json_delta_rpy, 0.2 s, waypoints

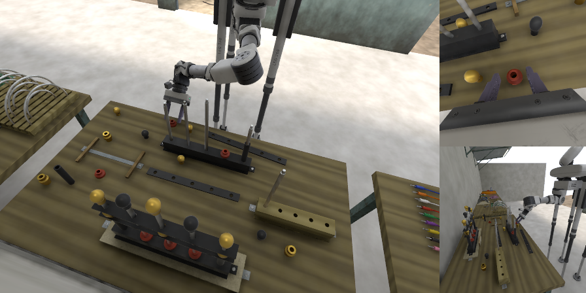R 617 -220 852, 71 0 -70, 0 -100 0, 55. Base. Camera 1247 164 1556, -61 -15 -78, -30 95 5

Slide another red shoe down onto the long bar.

{"arm": {"position": {"x": 3.2, "y": 0.1, "z": -13.0}, "rotation": {"roll": -0.1, "pitch": -0.1, "yaw": -0.1}}, "base": {"forward": -0.1, "left": -0.1, "turn_left": 0.0}}
